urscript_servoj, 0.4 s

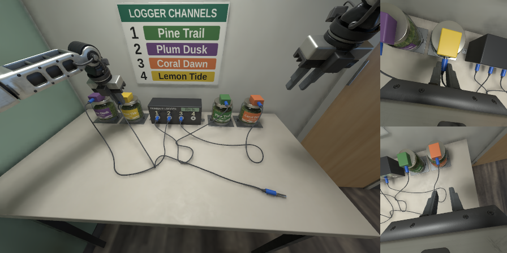R joints 113 55 -85 97 -90 94 40, 504 -282 1094, 40 0 -91, 2 -100 0, 28. L joints 93 48 -83 68 -99 80 22, 611 347 966, 36 0 -93, 1 -100 0, 13. Torso joints 345. Base. Camera 124 5 1230, 78 5 -63, 6 -100 0
servoj([1.9751, 0.9670, -1.4908, 1.6843, -1.5662, 1.6402, 0.7003]) # right
rq_move(191) # right
servoj([1.6248, 0.8314, -1.4488, 1.1944, -1.7284, 1.3923, 0.3776]) # left
rq_move(226) # left
set_torso([0.345])
set_base([0.000, 0.000, 0.0000])

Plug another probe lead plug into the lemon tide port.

servoj([1.9711, 0.9607, -1.4932, 1.6736, -1.5677, 1.6372, 0.6957]) # right
servoj([1.6223, 0.7735, -1.4461, 1.0881, -1.7330, 1.3681, 0.3290]) # left
rq_move(255) # left
set_base([0.000, 0.000, 0.0002])
